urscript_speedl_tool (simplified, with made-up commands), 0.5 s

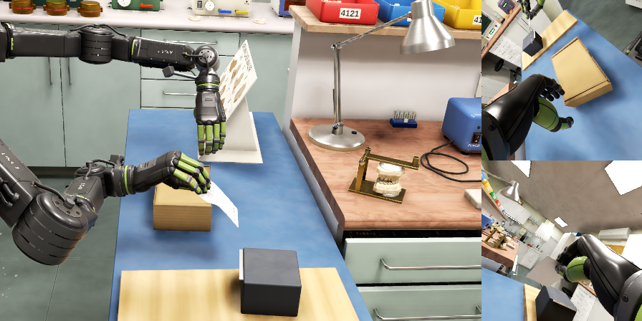R -34 584 1101, 89 46 2, 46 -89 0, 0, tips 15 43 123, 22 53 126, 4 54 125, -12 50 120, -27 50 109. L -53 654 1462, 0 100 8, -16 -8 98, 52, tips 15 -14 125, 21 -81 126, 4 -80 125, -12 -81 122, -27 -83 109. Base. Camera 778, 3 43 90, 100 -8 0

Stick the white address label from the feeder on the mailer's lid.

right: speedl(in_tool([0.216, -0.071, -0.064, -0.05, 0.03, -0.03]), a=5)
right: rq_move(255)
right: set_thumb([0.000, 0.000, 0.000])
right: set_index([0.000, 0.000, 0.000])
right: set_middle([0.000, 0.000, 0.000])
right: set_ring([0.000, 0.000, 0.000])
right: set_little([0.000, 0.000, 0.000])
left: speedl(in_tool([0.000, 0.001, 0.000, 0.00, 0.00, 0.00]), a=5)
left: rq_move(118)
left: set_thumb([0.000, 0.000, 0.000])
left: set_index([0.000, 0.000, 0.000])
left: set_middle([0.000, 0.000, 0.000])
left: set_ring([0.000, 0.000, 0.000])
left: set_little([0.000, 0.000, 0.000])
set_base([0.000, 0.000, 0.000])
